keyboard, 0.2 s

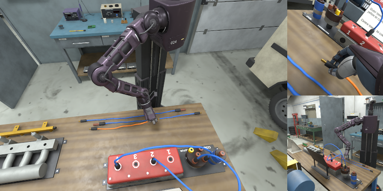R 62 732 403, 20 98 8, 30 2 -95, 9, tips 13 29 104, 20 51 105, 5 50 104, -8 34 50, -18 33 45. Base. Camera 803, 0 77 64, 100 1 0

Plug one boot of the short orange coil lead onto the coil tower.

> d23 r23 s8 k4 q7 j3 x9 thumb -1 4 -2 index 0 -1 -1 middle 0 -1 -1 ring 0 0 -1 little 0 0 -1
